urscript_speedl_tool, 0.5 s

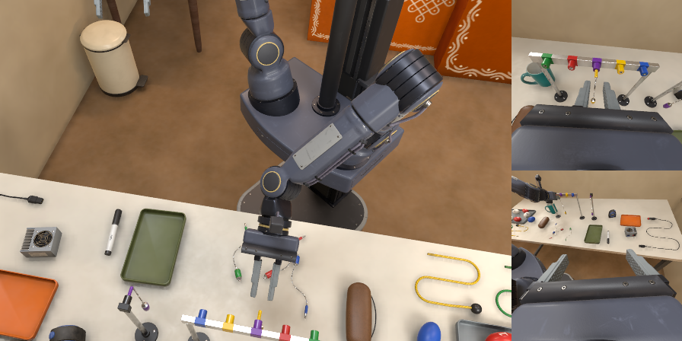R -342 688 966, 7 50 -86, -100 1 -7, 110. L 14 863 291, -17 50 -85, -98 -1 19, 24. Camera 1090, 0 83 56, 100 0 0

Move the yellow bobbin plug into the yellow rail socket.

speedl(in_tool([0.000, 0.000, -0.001, 0.00, 0.00, 0.00]), a=5) # right
rq_move(0) # right
speedl(in_tool([0.002, -0.001, 0.001, 0.02, -0.01, -0.01]), a=5) # left
rq_move(200) # left
